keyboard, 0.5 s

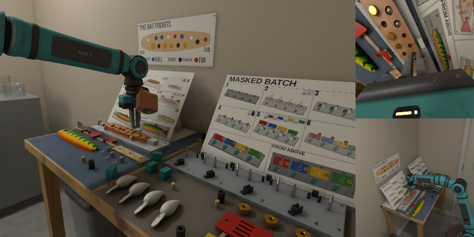R -162 241 795, 0 100 0, 82 0 57, 10. Base. Camera 300, 1 26 97, 100 -3 0

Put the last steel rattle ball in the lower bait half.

> f4 x10
